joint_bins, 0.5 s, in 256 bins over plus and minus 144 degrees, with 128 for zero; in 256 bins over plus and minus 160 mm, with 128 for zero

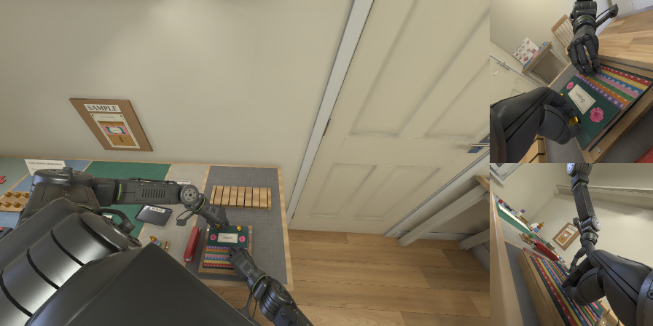R joints 11 9 -75 78 -24 7 37, 270 204 39, 17 62 -76, 20 73 65, 0, tips 8 34 102, 17 38 104, 3 41 106, -10 51 101, -23 40 92. L joints 7 71 -51 100 103 -31 -71, 334 307 48, 0 0 -100, -38 92 0, 9, tips 15 -29 103, 18 -51 105, 3 -50 104, -8 -34 52, -17 -33 47. Torso joints 867. Base. Head 33 46. Camera 118 45 739, 58 38 -72, 54 -84 0

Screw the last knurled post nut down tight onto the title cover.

128 128 128 128 128 128 128 0 128 128 128 128 128 128 128 128 128 128 128 128 128 128 128 138 120 126 120 124 102 105 0 125 141 136 129 121 131 129 122 132 128 128 125 128 128 126 128 128 128 128 128 128
